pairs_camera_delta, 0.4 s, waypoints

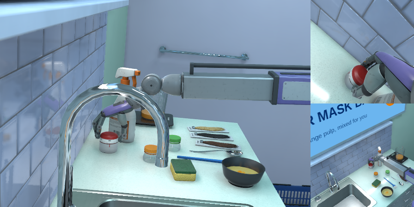R -158 111 1408, -19 95 24, -98 -18 -9, 63, tips 15 7 122, 21 83 123, 4 87 123, -13 87 120, -28 88 105. Camera 1436, 9 -96 -25

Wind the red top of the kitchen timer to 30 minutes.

position x=+0 y=+0 z=+0 grip=-1 thumb thumb_x=+0 thumb_y=-2 thumb_z=+0 index index_x=+0 index_y=+4 index_z=+0 middle middle_x=+0 middle_y=-8 middle_z=+0 ring ring_x=+0 ring_y=-7 ring_z=+0 little little_x=+0 little_y=+0 little_z=+0
